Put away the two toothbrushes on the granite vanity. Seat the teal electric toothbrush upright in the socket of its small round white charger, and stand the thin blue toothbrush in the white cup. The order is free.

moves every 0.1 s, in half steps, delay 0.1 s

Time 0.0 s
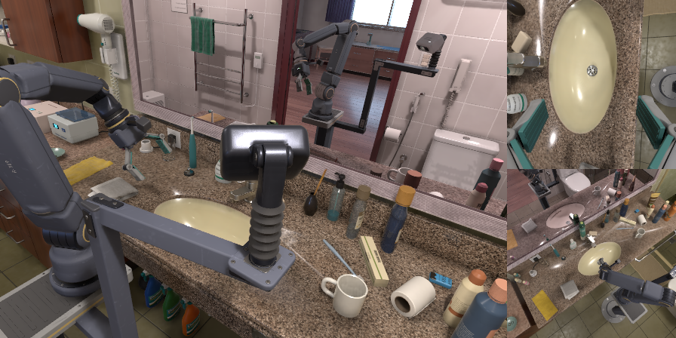C529 R447604434553585503454532417096e413536360

hold
R500502511499496497500
R500508528498490495496
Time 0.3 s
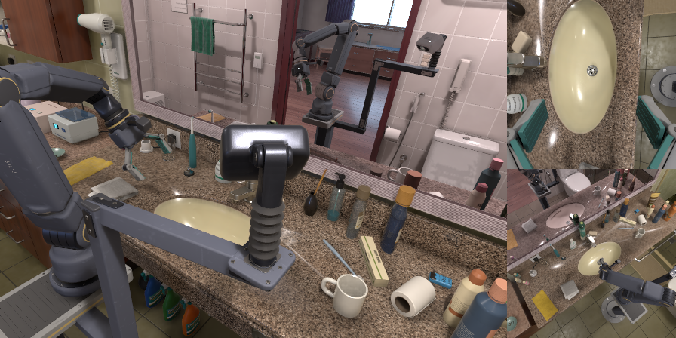C529 R447604435554584504455532416096e413536361

R498512549498484493500
R497516563498478489495
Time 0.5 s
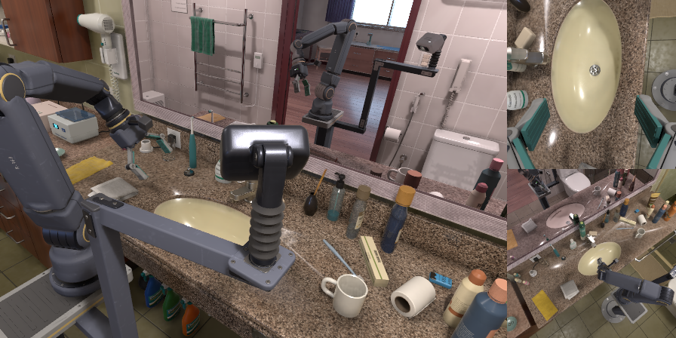C529 R447605440555583506461532414092e413535365

R496518576497474486500
R497520587495470485496
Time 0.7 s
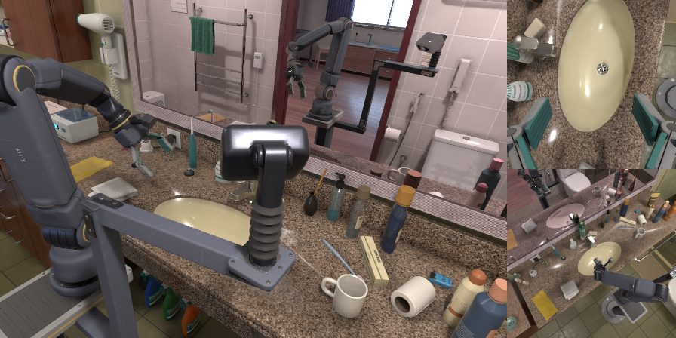C529 R447607448559580510471533410088e414533373

R497522591496468483500
R497522591496468483497
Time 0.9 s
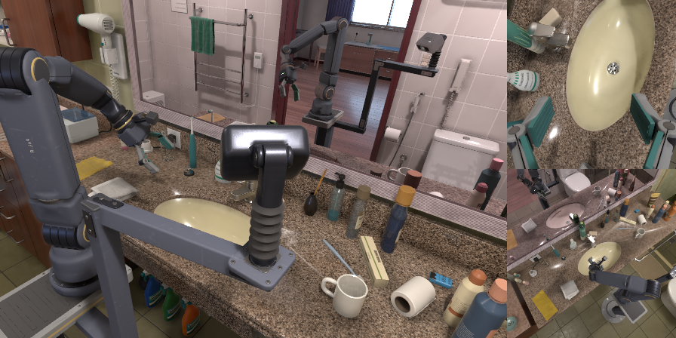C529 R447610458562577515484532406085e415533382

R496522593496468483500
R496522593498466484496
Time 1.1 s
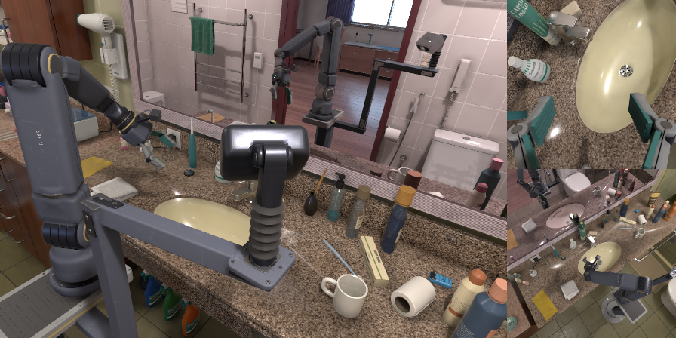C529 R447612468565573521497530405083e415533392

R496522593498466484500
R497522591496468483496
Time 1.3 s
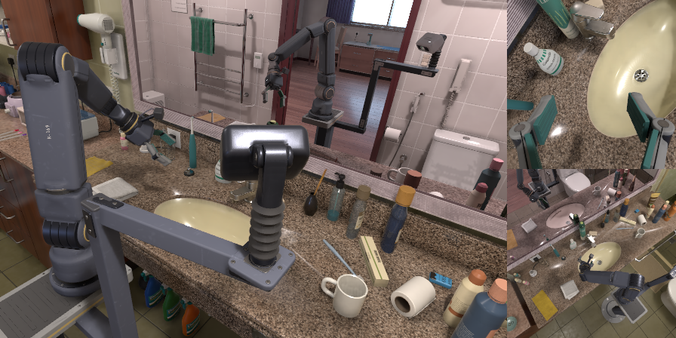C529 R446615478566570528511528405079e416535400

R496522593496468483500
R494522592496466483497
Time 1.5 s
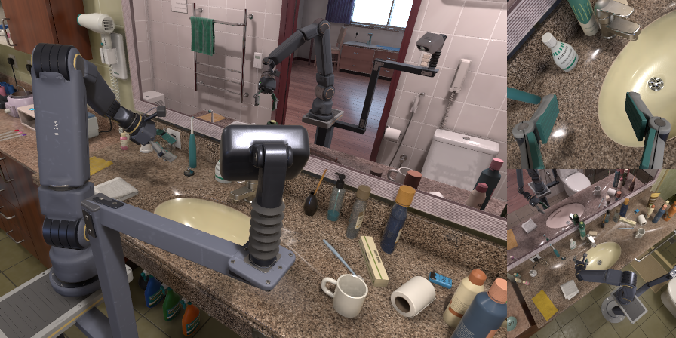C529 R446618488567566535524525406076e416537408

R495520590496466483500
R496520593498468484496
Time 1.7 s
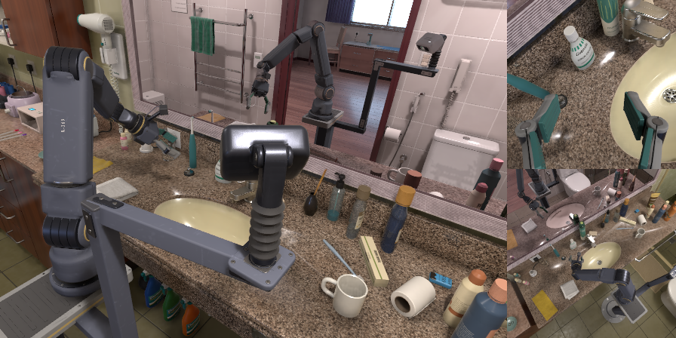C529 R446620498566563541537521409073e417540415

R496522593498468484500
R496522593496468483496
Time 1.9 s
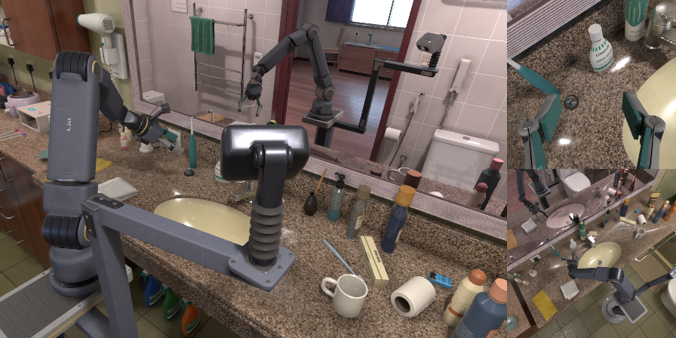C529 R445623509564560548548517414069e417543422

R497520591496466483500
R497520591496466483497
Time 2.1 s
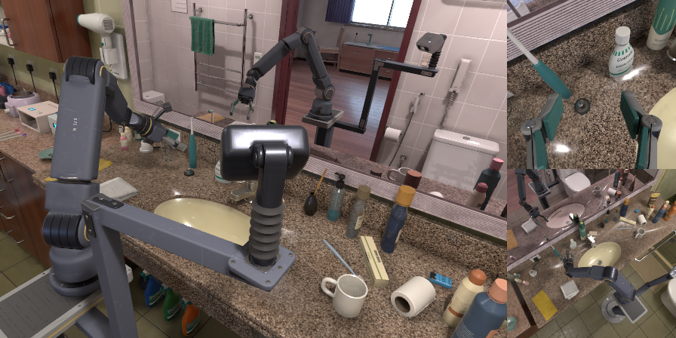C529 R445625519561557554560512421066e417547429

R499520587498470484500
R497518580498472484500
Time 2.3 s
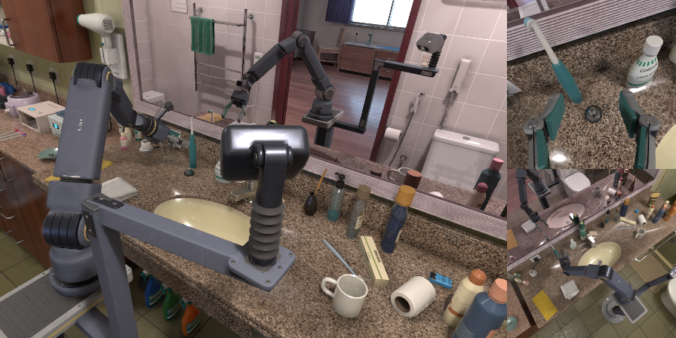C529 R445628528558555560569507428063e418552435

R498514568499476487500
R500510551499480491500
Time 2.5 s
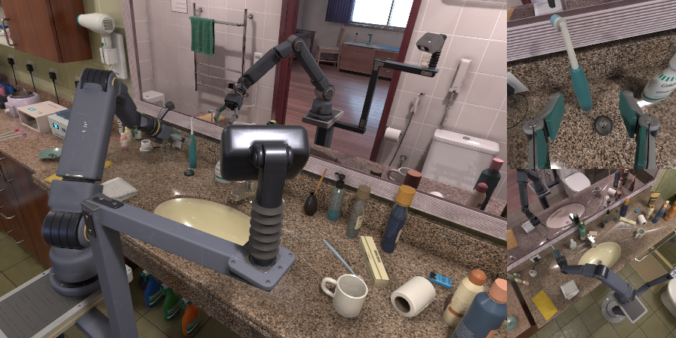C529 R444630536555553565575502434063e418556439

R500504532500488496500
R501500513
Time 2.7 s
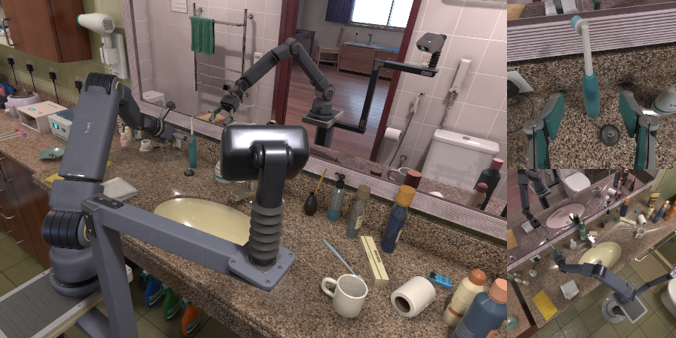C529 R444631540553552567578500438063e419558441

R501498503501498498500
hold
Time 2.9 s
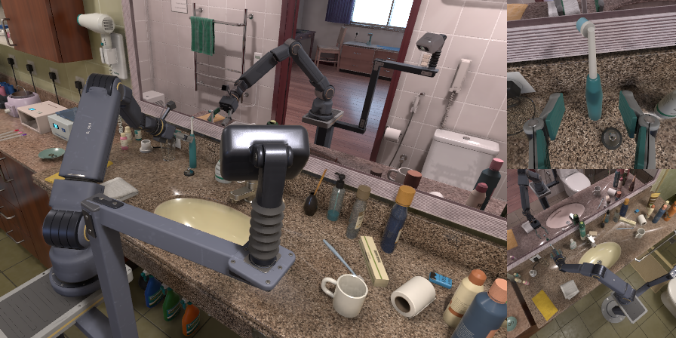C529 R445630540553552568579500439063e419558441

R500498500500500500485
R506504507503500499500
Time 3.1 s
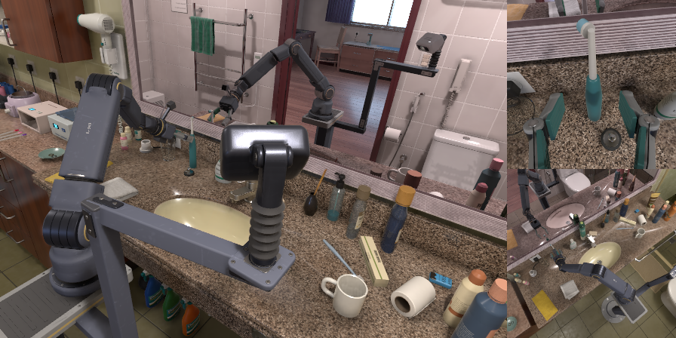C529 R445630540553552568579500439063e419558441

R518512520503500497480
R524518526503500497500
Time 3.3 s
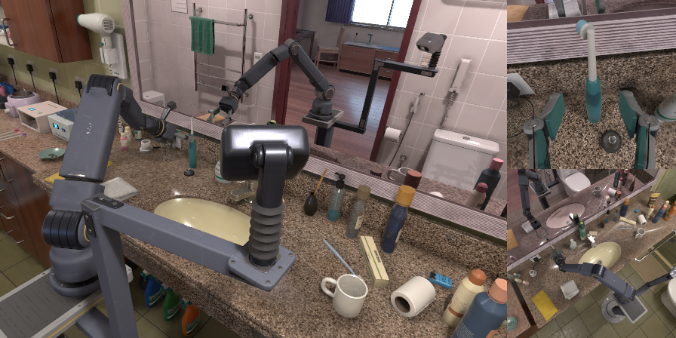C529 R446631542553550568579500439062e419560443

R524520526503500499480
R520518525503500499500
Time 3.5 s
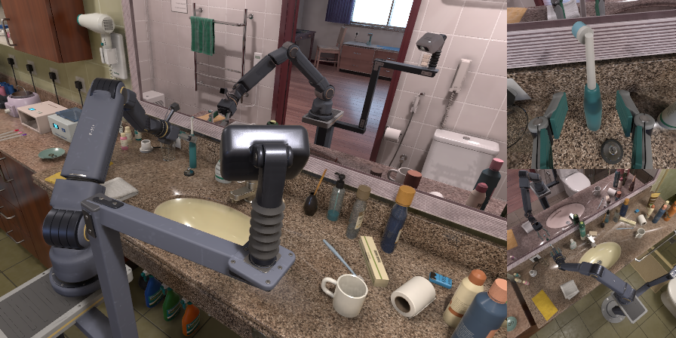C529 R449634545553549569579500439049e420563445

R517514522
R512508513
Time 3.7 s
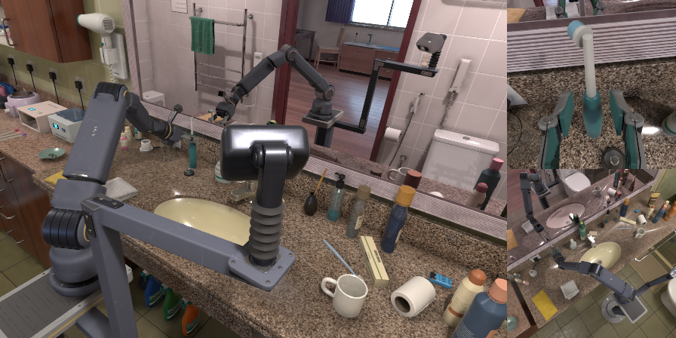C529 R451635548554548569579500438042e421565447

R505504504
hold
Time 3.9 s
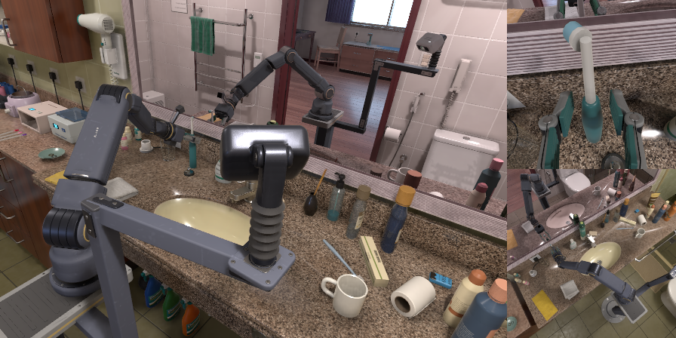C529 R452636548554548569579500438042e421566448

R500500500500500500460
R500500500500500500460
R500500500500500500460
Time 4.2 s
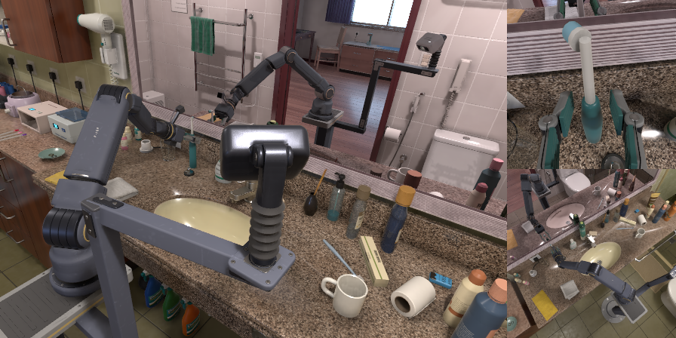C529 R452636548554548569579500438042e421566448

hold
R500500500500500500462
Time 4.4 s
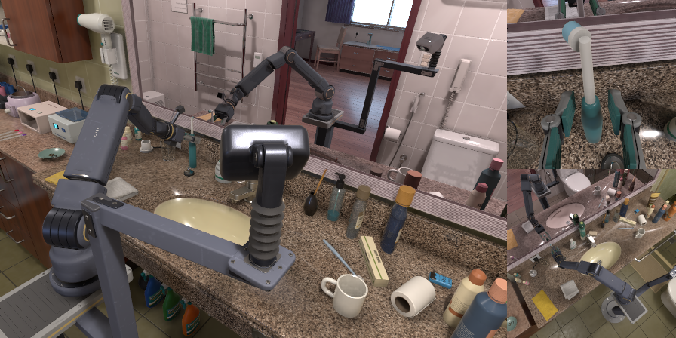C529 R452636548554548569579500438031e421566448

hold
hold
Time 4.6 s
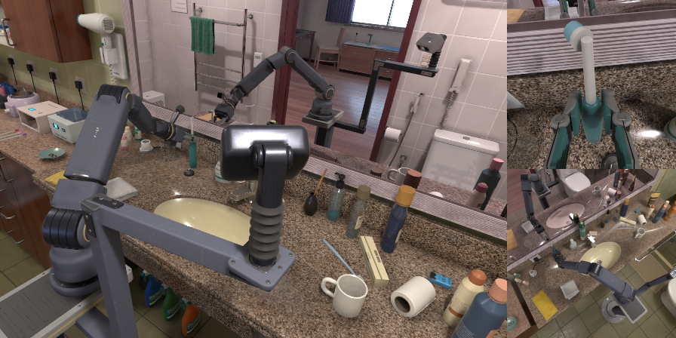C529 R452636548554548569579500438023e421566448

hold
hold
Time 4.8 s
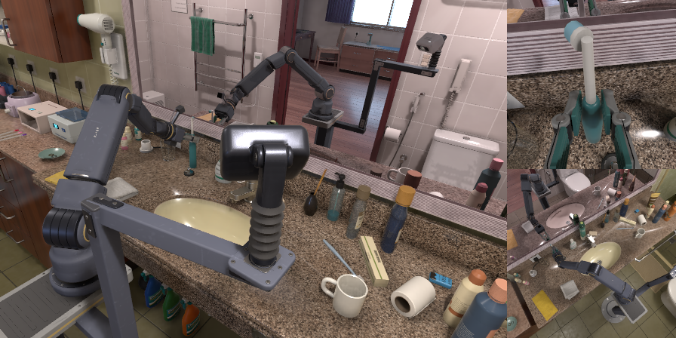C529 R452636548554548569579500438022e421566448

hold
R494484500500496500500
